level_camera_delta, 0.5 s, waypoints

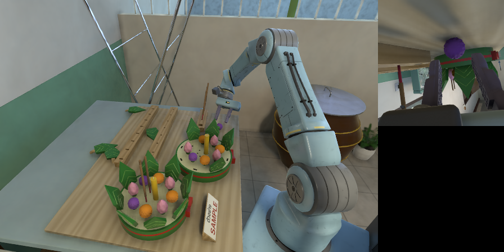R 129 495 796, -34 69 -64, 88 1 -47, 35. Base. Camera 547, 0 56 83, 100 -1 0

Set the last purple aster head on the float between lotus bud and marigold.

R502509503473500515500 B500500500
